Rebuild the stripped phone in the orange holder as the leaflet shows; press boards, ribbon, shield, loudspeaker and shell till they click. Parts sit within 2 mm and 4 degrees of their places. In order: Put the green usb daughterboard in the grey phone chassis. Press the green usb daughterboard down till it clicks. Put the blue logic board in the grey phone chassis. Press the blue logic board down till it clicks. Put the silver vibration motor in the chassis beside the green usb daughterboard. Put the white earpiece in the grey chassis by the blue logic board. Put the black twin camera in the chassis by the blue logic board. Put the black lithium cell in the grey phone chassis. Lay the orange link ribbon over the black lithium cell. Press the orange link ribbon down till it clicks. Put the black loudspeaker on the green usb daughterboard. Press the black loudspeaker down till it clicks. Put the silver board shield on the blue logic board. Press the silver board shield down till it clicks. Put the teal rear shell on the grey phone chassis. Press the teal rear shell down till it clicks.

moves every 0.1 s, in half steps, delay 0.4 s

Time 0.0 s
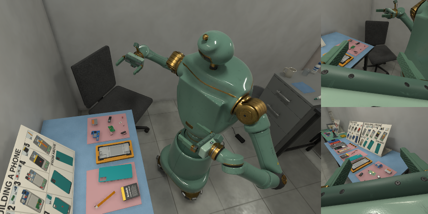C545 R461652480457506410410484541110e545684547 L544656377434509575575511565110e642687339

hold
R500496500 L500496500
R502486501e498492501 L502486501e504482499
R502474501e498482501 L502474501e508464498
R503462503e497470503 L502462501e508452500
R502454501e495464506 L502454501e506448498
R500446500e490460509 L501446502498500501500e503444495
R500448500e492458509 L500448500e501446496
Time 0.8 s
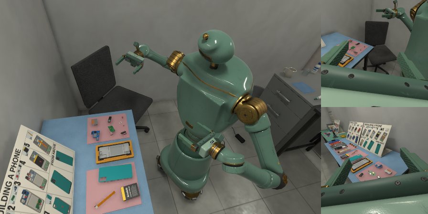C545 R461650480457506410410484541110e545684547 L544654377434509575575511565110e642686339

R501452502e497458509 L500450500e504448499
R501456502e498460507 L502456499e504452501
R500458500e498460507 L500458500e505454503
R500458500498500501500e498460507 L500458500e503454503
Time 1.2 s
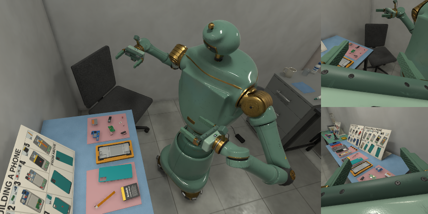C545 R461639480457506410410484541110e543676549 L545643377434510575575512565110e643675338

R500458500e498460507 L500456500e502454501
R500462500e497462505 L500460500e503456503
R500458500e495460506 L500458500e505454503
R500458500e495460506 L500460500e505454503
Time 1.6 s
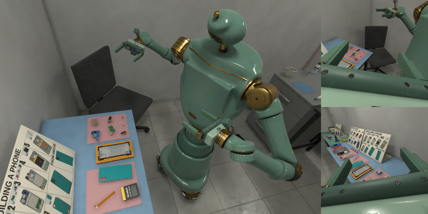C545 R461629481457506410410484541110e542667550 L545633377434510575575511565110e644664338

R500460500e497460505 L500460500e502456501
R500460500e497460503 L499460498e502454501
R500458500502500499500e497460503 L499458498502500499500e504454501
R500460500e497460503 L500460500e504454501
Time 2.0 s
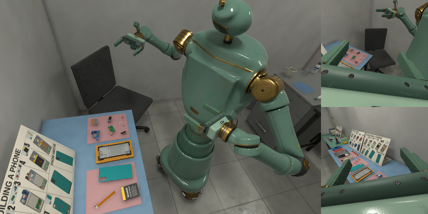C545 R461620480457505410410484541110e542659551 L545624377434510575575512565110e644654339

R499466498e501462502 L500466500e505454503
R499476498e506470498 L500476500e507462504
L499488498e505478503
hold
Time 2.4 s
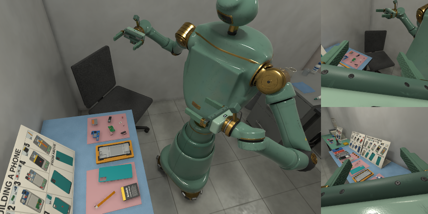C545 R461612480457506410410484541110e541650552 L544616377435509575576511565110e645644339

hold
L500498500
hold
hold
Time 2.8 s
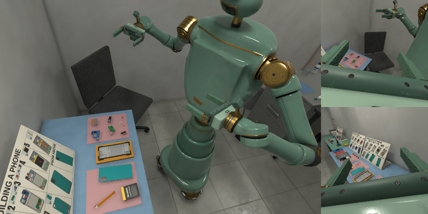C545 R461608480457506410410484541110e541644552 L544612377435509575576511565110e646636340

B502502499
B505506498
B510512495
B516518493
B520523491
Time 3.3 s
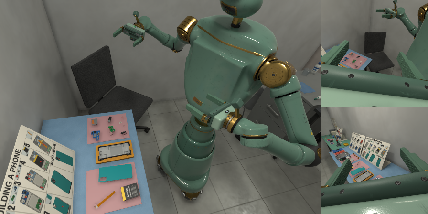C545 R461608480457506410410484541110e541644552 L544612377435509575576511565110e646636340

B524527489
B528531488
B531535486
B533537485
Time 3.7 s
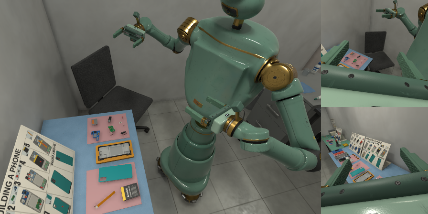C545 R461608476456506410411484543110e542644546 L543611372436509576576511564110e644636332

B535539485
B536540484
B536540484
B535539485
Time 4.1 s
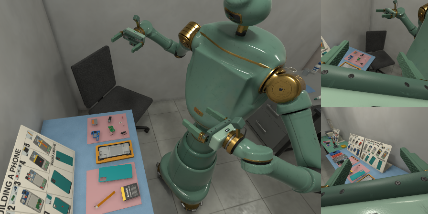C545 R462608463453506412413484546110e545644531 L539612356438509578579511561110e639636313

B533537485
B531535486
B528532488
B524528489
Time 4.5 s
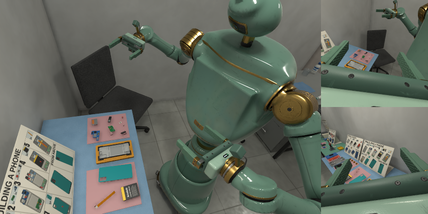C545 R461608446449506414415484550110e548644510 L534612335442509581582511557110e631636288

B520523491
B516518493
B511512495
B506507497
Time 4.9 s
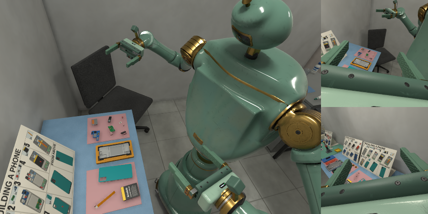C545 R460608431445506417417484553110e549644491 L528612317446509583584511553110e623636266

hold
hold
hold
hold
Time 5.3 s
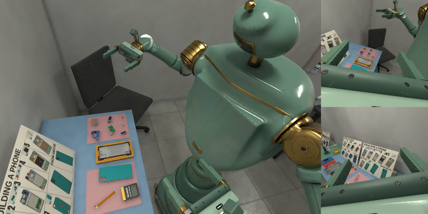C545 R459608423443506418418484555110e550644481 L525612307448509585585511552110e619636254

hold
hold
hold
hold
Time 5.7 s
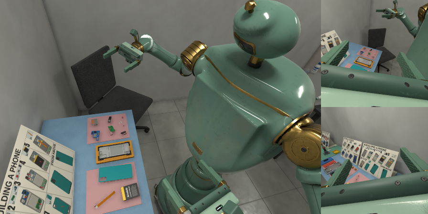C545 R459608423443506418418484555110e550644480 L524612307448509585585511551110e619636254

hold
hold
R501498496498498501500
R502496487496494499500
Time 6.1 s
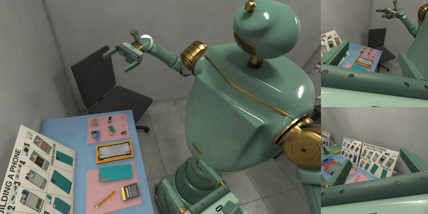C545 R459608423443506418418484555110e550644481 L524612307448509585585511551110e619636254

R503492474493488498500e485496505
R503488461488482495500e475494508
R506486450483478493500e466494506
R509484439481474491500e460494506
R512480431478468488500e452490506
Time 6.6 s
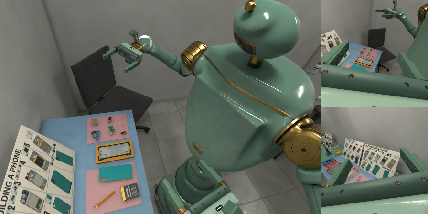C545 R459607420446505416416486553110e549644480 L524612307448509585585511551110e619636254

R514480429476466484500e445486506
R513480427475464480500e439482506
R513482425475464474500e435476505
R511488426477466467500e432468504
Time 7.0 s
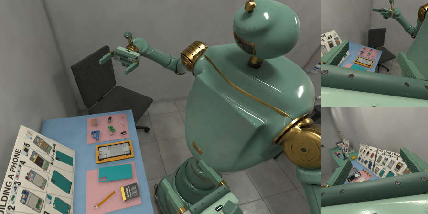C545 R461604409462496408408497538110e542642482 L524612307448509585585511551110e619636254

R506496429481468460500e432462504
R499508435486472454500e434456503
R488522439491478450500e437448505
R477540446500488446500e439438504
